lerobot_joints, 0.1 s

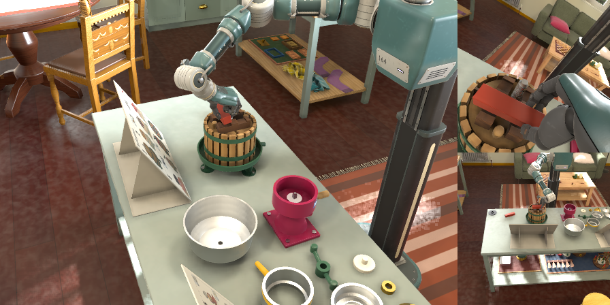R joints 93 28 -121 61 -60 107 32, 544 -234 237, -11 -19 -98, -99 1 11, 23, tips 15 28 124, 24 66 126, 6 66 125, -10 43 56, -22 42 51. Torso joints 766. Base. Camera 1007 875 980, -32 -74 -60, -92 39 1
{"j1.pos": 93.4, "j2.pos": 27.5, "j3.pos": -121.4, "j4.pos": 61.4, "j5.pos": -60.0, "j6.pos": 107.2, "j7.pos": 32.2, "grip.pos": 23, "thumb_x.pos": 15.5, "thumb_y.pos": 28.3, "thumb_z.pos": 124.3, "index_x.pos": 23.6, "index_y.pos": 65.6, "index_z.pos": 125.7, "middle_x.pos": 5.9, "middle_y.pos": 66.0, "middle_z.pos": 125.0, "ring_x.pos": -10.1, "ring_y.pos": 42.9, "ring_z.pos": 56.0, "little_x.pos": -22.0, "little_y.pos": 41.8, "little_z.pos": 50.9, "t1.pos": 766.4, "forward.pos": 0.0, "left.pos": 0.0, "turn_left.pos": 0.0}

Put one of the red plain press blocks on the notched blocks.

{"j1.pos": 93.2, "j2.pos": 27.7, "j3.pos": -121.5, "j4.pos": 61.7, "j5.pos": -60.2, "j6.pos": 106.9, "j7.pos": 32.3, "grip.pos": 8, "thumb_x.pos": 18.1, "thumb_y.pos": 51.2, "thumb_z.pos": 116.4, "index_x.pos": 21.9, "index_y.pos": 52.5, "index_z.pos": 121.7, "middle_x.pos": 5.5, "middle_y.pos": 55.3, "middle_z.pos": 121.1, "ring_x.pos": -10.2, "ring_y.pos": 43.2, "ring_z.pos": 55.9, "little_x.pos": -21.3, "little_y.pos": 41.0, "little_z.pos": 51.5, "t1.pos": 766.4, "forward.pos": 0.0, "left.pos": 0.0, "turn_left.pos": 0.0}
